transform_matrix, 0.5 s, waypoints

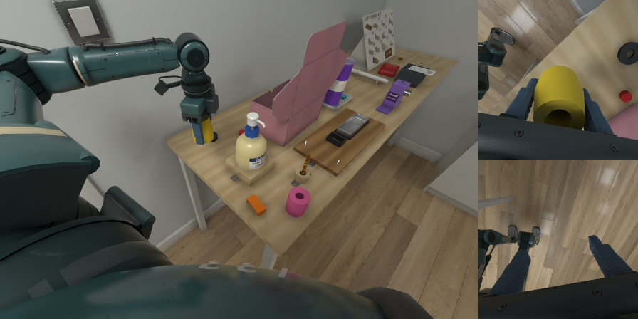R 388 -341 228, -1 0 -100, 28 -96 0, 84. L 405 388 177, 0 0 -100, 93 38 1, 56. Base. Head 35 46. Camera 95 47 534, 57 40 -72, 58 -81 0
right matrix: 0.961 0.276 -0.010 0.388 0.276 -0.961 -0.001 -0.341 -0.010 -0.001 -1.000 0.228; gripper: 0.084
left matrix: -0.377 0.926 0.005 0.405 0.926 0.377 0.004 0.388 0.002 0.006 -1.000 0.177; gripper: 0.056
base: 0.000 0.000 0.000
head: 0.619 0.800

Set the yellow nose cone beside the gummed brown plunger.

right matrix: 0.961 0.276 -0.009 0.388 0.276 -0.961 -0.001 -0.341 -0.009 -0.001 -1.000 0.228
left matrix: -0.377 0.926 -0.003 0.385 0.926 0.377 0.002 0.258 0.003 -0.001 -1.000 0.208; gripper: 0.049
head: 0.617 0.799
